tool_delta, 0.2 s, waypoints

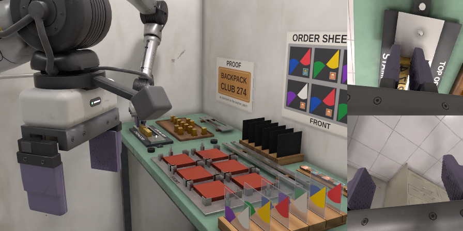R -105 156 338, 0 100 0, -35 0 -94, 94. L -154 397 1415, -13 94 31, 92 0 39, 16. Base. Camera 1326, 0 25 97, 100 2 0

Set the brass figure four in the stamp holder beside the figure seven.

R500500500 L500500500500500500515 B500500500
